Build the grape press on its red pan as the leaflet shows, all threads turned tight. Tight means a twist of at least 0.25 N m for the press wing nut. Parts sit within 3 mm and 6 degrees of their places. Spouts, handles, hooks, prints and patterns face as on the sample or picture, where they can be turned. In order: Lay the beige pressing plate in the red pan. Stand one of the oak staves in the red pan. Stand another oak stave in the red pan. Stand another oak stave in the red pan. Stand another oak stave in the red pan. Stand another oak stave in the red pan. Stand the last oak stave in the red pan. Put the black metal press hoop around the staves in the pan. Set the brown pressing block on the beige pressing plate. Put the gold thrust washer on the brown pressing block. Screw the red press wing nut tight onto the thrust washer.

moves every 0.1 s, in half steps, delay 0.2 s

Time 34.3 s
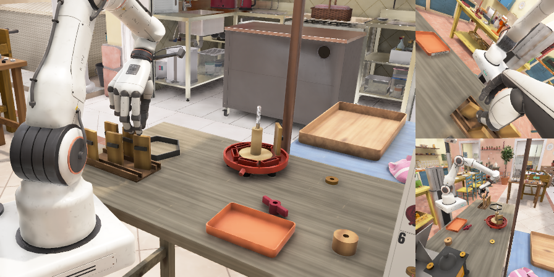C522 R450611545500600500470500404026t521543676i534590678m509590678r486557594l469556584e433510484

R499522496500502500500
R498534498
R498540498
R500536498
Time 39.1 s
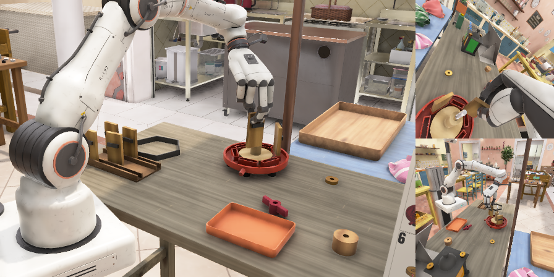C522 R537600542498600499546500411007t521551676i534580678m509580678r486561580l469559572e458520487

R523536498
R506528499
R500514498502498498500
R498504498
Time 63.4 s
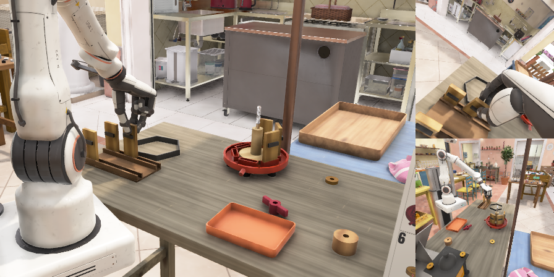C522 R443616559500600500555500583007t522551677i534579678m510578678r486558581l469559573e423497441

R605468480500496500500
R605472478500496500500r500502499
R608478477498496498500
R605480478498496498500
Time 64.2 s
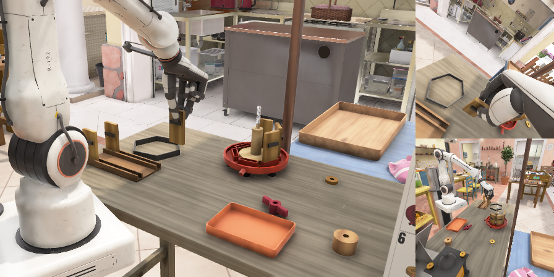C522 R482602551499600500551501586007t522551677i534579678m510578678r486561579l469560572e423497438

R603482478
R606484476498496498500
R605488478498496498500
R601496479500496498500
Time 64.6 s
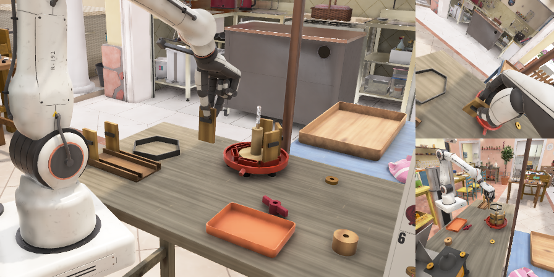C522 R505599547498600500548500587007t522551677i534579678m510578678r486561579l469560572e429497445

R589506481
R570518484500498498500
R547534488
R528548493
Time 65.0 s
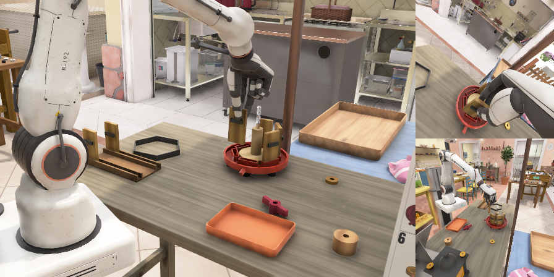C522 R527598543498600500546501589007t522551677i534579678m510578678r486561579l469560572e440500451

R511544496
R501532496
R496512497
R496502499500500498500
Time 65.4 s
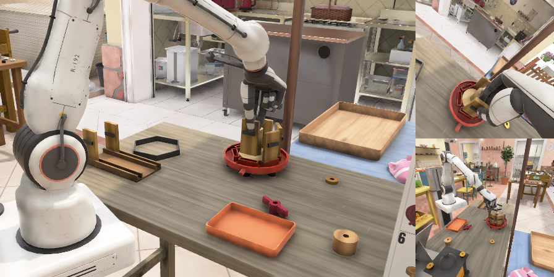C522 R534607541498600500545501589007t522551677i534579678m510578678r486561579l469560572e447502455

R498498498
hold
R498498498
R500502502500498500500
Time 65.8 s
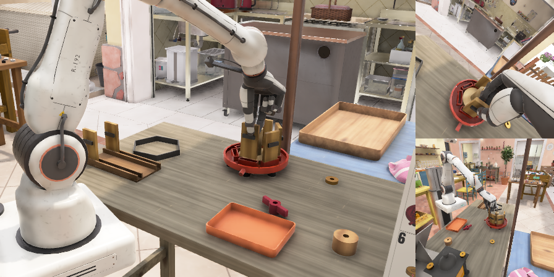C522 R534609541500600500545500589007t522551677i534579678m510578678r486561579l469560572e447502455

R499508506498496500500t502515495m499491496
R499510506498496500500
R499508504500496498500
R500506500
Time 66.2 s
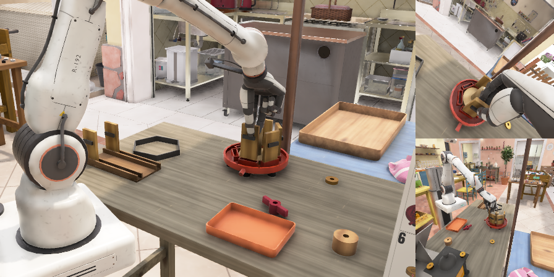C522 R534610542500600499544501590007t522551677i534579678m510578678r486561579l469560572e448502456

R498508498
R498510498
R498514498
R498516498
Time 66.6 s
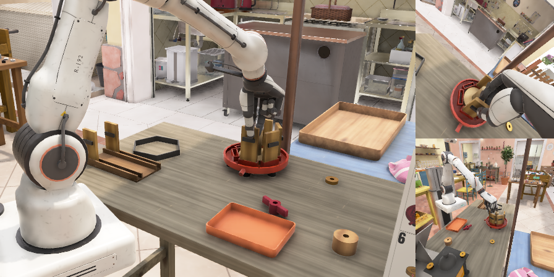C522 R534612542500600499542501591007t522551676i534580678m509578678r486561579l469560572e449503457

R498514498
hold
R498500498500500500500
hold
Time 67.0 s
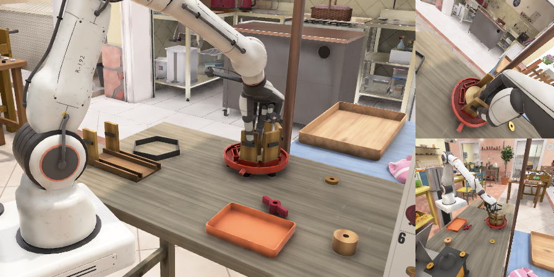C522 R534616542500600499542501591007t522551676i534579678m509578678r486561579l469560572e450503458

hold
Rt501508498i499497499m499495498
Rt500501500i500499500m500499500
Rt500499500i500501500m500501500
Rt500499500i500502500m500502500
Rt500498500i500503500m500503500
Rt500498500i500503500m500503500
Rt500496500i500505500m500506500r500498505l501497503
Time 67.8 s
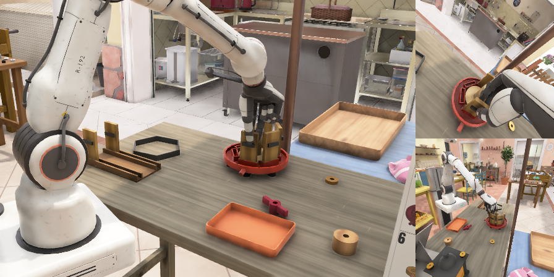C522 R534616542500600499542501591011t522549677i534581678m509580678r486561579l469560572e451503458

Rt500498500m500506500l500498504
Rt499500500m500506500r500497510l501497508
Rl500499505
Rr500500505
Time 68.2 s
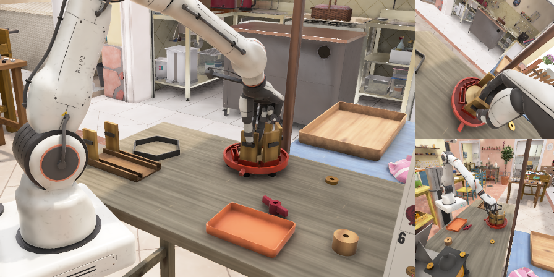C522 R534616542500600499542501591019t522545677i534586678m509585678r486559583l469557575e451504458

Rr500500503l501500502
Rr500500503l501500502
Rl501500502
Rm499500500r500499502l500500503
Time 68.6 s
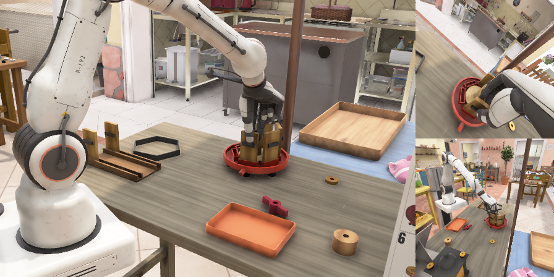C522 R534616542500600499542501591020t521546677i534587678m509588678r486558591l469556580e451503458

hold
hold
R496496497m500499500l501499501
Rm501499500
Rm501499500
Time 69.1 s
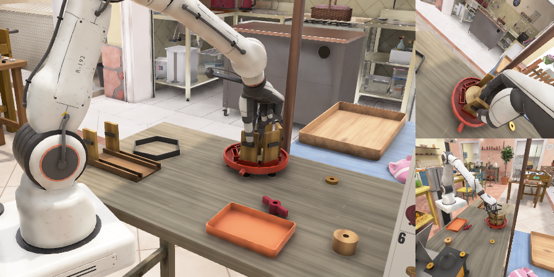C522 R534616542500600499542501591020t521546677i534587678m508588678r486557594l469556584e451503458

R498500500m501499500
hold
R498496500
R498486498
R498472498
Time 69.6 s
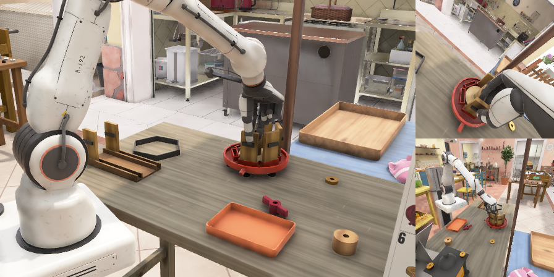C522 R534616542500600499543501590019t521546677i534587678m509587678r486557594l470555585e450503457

R496448497
R494428499
R484410501
R469400503t500498500i500502500m500503500
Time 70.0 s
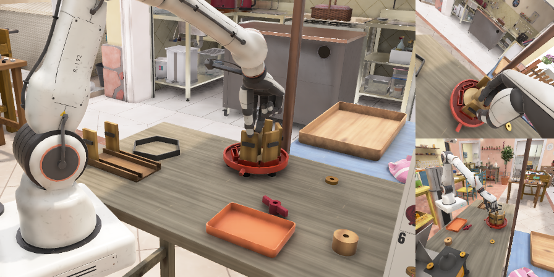C522 R534608542500600499543501590019t521546677i534587678m509586678r486557594l470555585e448502456

R445412502500502500500t500496500i500503500m500504500
R424432505
R406460506498502502500
R395482508500502502500
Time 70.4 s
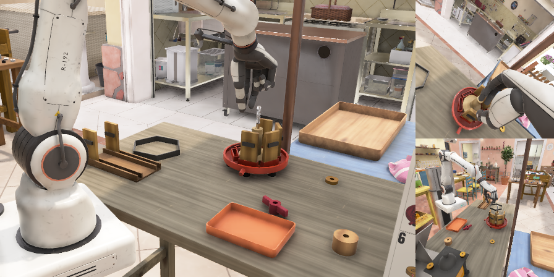C522 R525590543501600500544500590024t521544677i534589678m509589678r486557594l470555585e439499450

R393504507500502502500
R393514507500502502500
R393520507500504502500
R393520507
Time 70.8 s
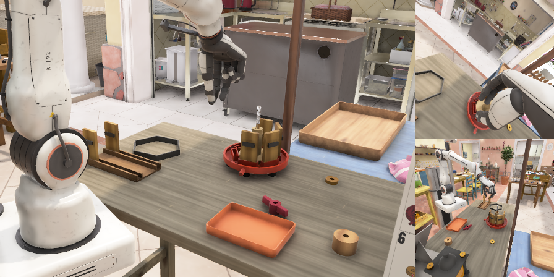C522 R503587545501600499545500589027t521542677i534590678m509590678r486557594l470555585e426497441

R395518508500502502500
R395518508500502502500
R393520507502502502500
R395520508502504502500
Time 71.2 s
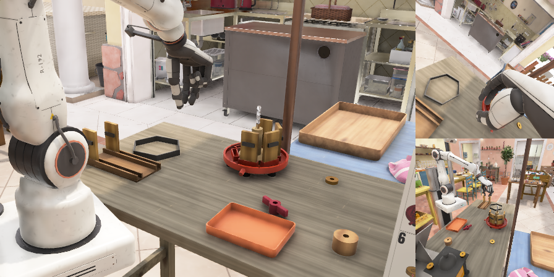C522 R480591547501600499548500588027t521542677i534590678m509590678r486557594l470555585e419497432

R393520507
R393520507499502504500
R395522508499502504500
R393522507499504504500
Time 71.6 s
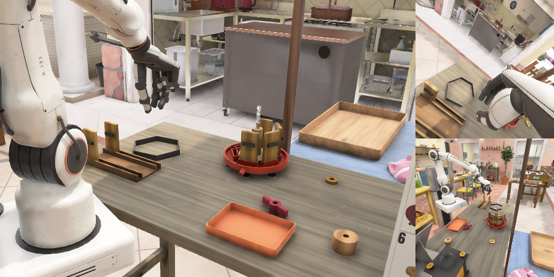C522 R457596549502600500550499587027t521542677i534590678m509590678r486557594l470555585e419498425

R395520508502504502500
R397524506
R399528506499502504500
R401528507499504504500
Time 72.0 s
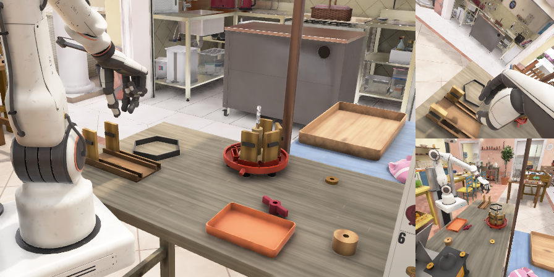C522 R434601551502600500552499585027t521542677i534590678m509590678r486557594l470555585e423498424

R416530505
R434534505
R463532502
R486526500499500504500
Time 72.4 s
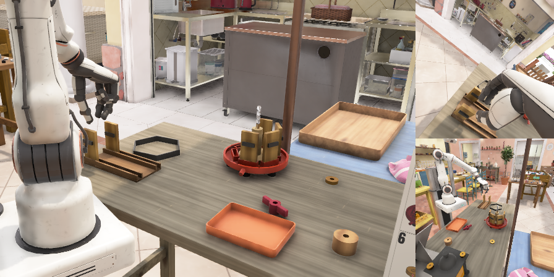C522 R415607553502600500554499584027t521542677i534590678m509590678r486557594l470555585e425497432

R498514498
hold
R502498498
hold
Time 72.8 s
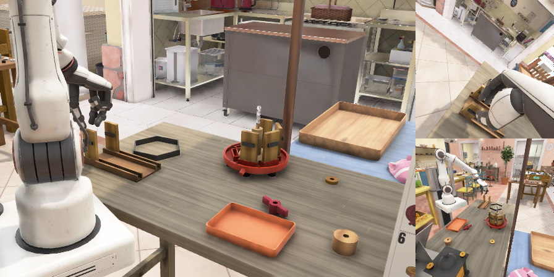C522 R411612553500600500554500584027t521542677i534590678m509590678r486557594l470555585e423497437

hold
hold
R504500499
hold
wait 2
